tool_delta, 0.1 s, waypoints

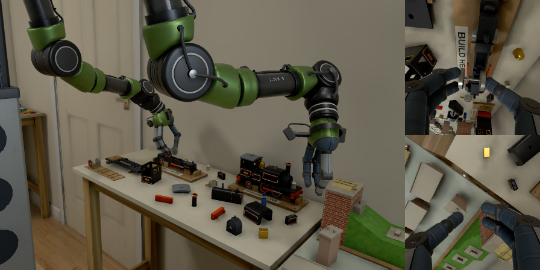R 269 284 686, 0 100 0, 1 0 100, 25, tips 0 -22 145, 12 20 147, -12 20 147. L -107 363 1184, 29 91 -29, 66 3 75, 31, tips 0 24 145, 12 -25 146, -12 -25 146. Base. Camera 452, 1 25 97, 100 -4 0

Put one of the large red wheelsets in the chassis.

R501500499499499500501t500500500i500500500m500500500 L493512506499500500486t500491498i500507498m500508498 B500500500
